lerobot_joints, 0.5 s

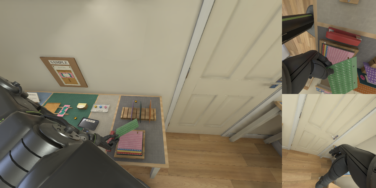R joints 30 115 -8 116 107 -66 23, 403 -400 543, 0 0 -100, 100 0 0, 81, tips 13 -10 103, 18 89 104, 3 90 105, -11 90 102, -24 88 86. L joints 17 91 -95 125 -85 -22 -6, 259 297 124, 93 -28 -24, 35 44 83, 0, tips 14 -37 103, 20 -45 106, 6 -44 105, -9 -35 47, -18 -35 42. Torso joints 868. Base. Head 33 46. Camera 119 44 739, 58 38 -72, 54 -84 0
{"right_j1.pos": 30.3, "right_j2.pos": 114.7, "right_j3.pos": -8.0, "right_j4.pos": 116.3, "right_j5.pos": 106.9, "right_j6.pos": -66.4, "right_j7.pos": 22.5, "right_grip.pos": 100, "right_thumb_x.pos": 12.5, "right_thumb_y.pos": -10.4, "right_thumb_z.pos": 103.3, "right_index_x.pos": 17.8, "right_index_y.pos": 89.0, "right_index_z.pos": 104.3, "right_middle_x.pos": 3.3, "right_middle_y.pos": 89.6, "right_middle_z.pos": 105.3, "right_ring_x.pos": -10.5, "right_ring_y.pos": 89.9, "right_ring_z.pos": 102.2, "right_little_x.pos": -23.7, "right_little_y.pos": 87.8, "right_little_z.pos": 85.8, "left_j1.pos": 17.4, "left_j2.pos": 91.3, "left_j3.pos": -95.5, "left_j4.pos": 125.3, "left_j5.pos": -85.3, "left_j6.pos": -22.2, "left_j7.pos": -6.4, "left_grip.pos": 0, "left_thumb_x.pos": 13.8, "left_thumb_y.pos": -36.8, "left_thumb_z.pos": 103.2, "left_index_x.pos": 19.8, "left_index_y.pos": -45.2, "left_index_z.pos": 105.5, "left_middle_x.pos": 5.5, "left_middle_y.pos": -43.5, "left_middle_z.pos": 104.8, "left_ring_x.pos": -8.8, "left_ring_y.pos": -35.3, "left_ring_z.pos": 46.9, "left_little_x.pos": -18.2, "left_little_y.pos": -35.1, "left_little_z.pos": 42.5, "t1.pos": 867.9, "forward.pos": 0.0, "left.pos": 0.0, "turn_left.pos": 0.0, "pan.pos": 32.8, "tilt.pos": 46.0}

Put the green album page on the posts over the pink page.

{"right_j1.pos": 30.3, "right_j2.pos": 114.7, "right_j3.pos": -8.0, "right_j4.pos": 116.3, "right_j5.pos": 106.9, "right_j6.pos": -66.4, "right_j7.pos": 22.5, "right_grip.pos": 100, "right_thumb_x.pos": 12.5, "right_thumb_y.pos": -10.3, "right_thumb_z.pos": 103.3, "right_index_x.pos": 17.8, "right_index_y.pos": 89.0, "right_index_z.pos": 104.3, "right_middle_x.pos": 3.3, "right_middle_y.pos": 89.6, "right_middle_z.pos": 105.3, "right_ring_x.pos": -10.6, "right_ring_y.pos": 89.9, "right_ring_z.pos": 102.2, "right_little_x.pos": -23.7, "right_little_y.pos": 87.8, "right_little_z.pos": 85.8, "left_j1.pos": 16.9, "left_j2.pos": 85.6, "left_j3.pos": -94.9, "left_j4.pos": 122.4, "left_j5.pos": -57.0, "left_j6.pos": -20.0, "left_j7.pos": -55.8, "left_grip.pos": 0, "left_thumb_x.pos": 18.1, "left_thumb_y.pos": -73.7, "left_thumb_z.pos": 76.2, "left_index_x.pos": 13.6, "left_index_y.pos": -20.7, "left_index_z.pos": 91.3, "left_middle_x.pos": 2.7, "left_middle_y.pos": -23.6, "left_middle_z.pos": 89.9, "left_ring_x.pos": -9.0, "left_ring_y.pos": -35.5, "left_ring_z.pos": 46.6, "left_little_x.pos": -17.7, "left_little_y.pos": -34.3, "left_little_z.pos": 43.0, "t1.pos": 868.0, "forward.pos": 0.0, "left.pos": 0.1, "turn_left.pos": 0.0, "pan.pos": 32.8, "tilt.pos": 46.0}
